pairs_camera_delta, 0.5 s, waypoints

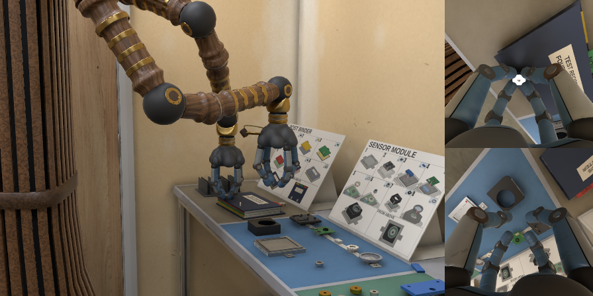R 169 100 1681, -1 99 17, 90 -7 42, 40, tips 0 -30 179, 30 0 179, 0 29 178, -30 0 179. L 16 167 1948, 0 99 16, 78 -10 62, 18, tips 0 19 178, 19 0 178, 0 -19 178, -19 1 179. Base. Camera 525, 0 -99 -16

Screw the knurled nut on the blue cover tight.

R: position x=+0 y=+0 z=-1 rotation rx=-0.1 ry=+0.0 rz=+0.0 grip=+1 thumb thumb_x=+0 thumb_y=+0 thumb_z=+0 index index_x=+0 index_y=+0 index_z=+0 middle middle_x=+0 middle_y=+0 middle_z=+0 ring ring_x=+0 ring_y=+0 ring_z=+0 | L: position x=-1 y=-1 z=+0 rotation rx=-0.2 ry=+54.6 rz=+8.6 grip=-16 thumb thumb_x=+0 thumb_y=-10 thumb_z=-6 index index_x=-15 index_y=-1 index_z=-9 middle middle_x=+0 middle_y=+16 middle_z=-9 ring ring_x=+17 ring_y=-1 ring_z=-10
